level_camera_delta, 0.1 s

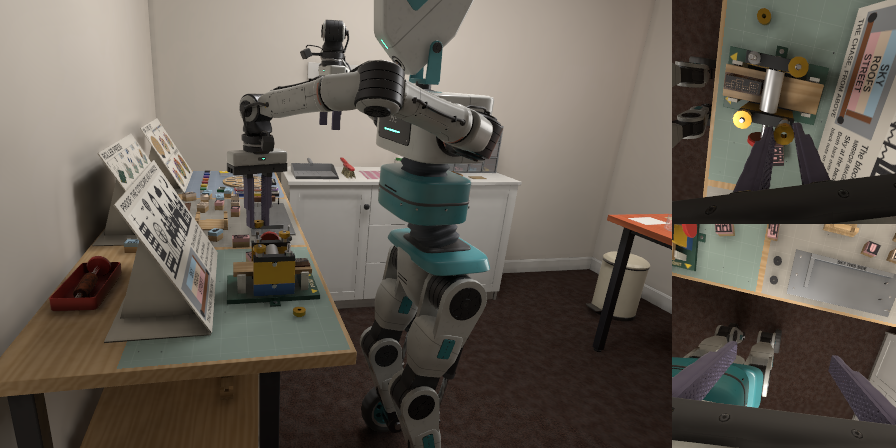R -13 130 1394, 0 100 0, -29 0 96, 128. L -167 329 1008, 0 100 0, -84 0 -54, 26. Base. Camera 1327, 2 31 95, 100 -5 0

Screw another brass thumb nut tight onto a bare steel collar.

R500500500 L499506500500500500475 B500500500
